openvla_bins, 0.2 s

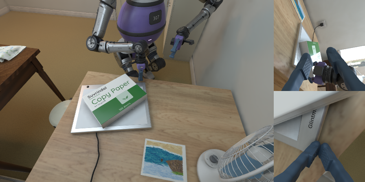R 24 -82 864, 2 80 60, -10 -59 80, 0. L 220 -232 795, -45 77 -46, -4 -53 -85, 29. Camera 1298, 1 -61 -80

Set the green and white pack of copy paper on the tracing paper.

127 130 140 133 127 127 0 128 128 128 128 128 128 74
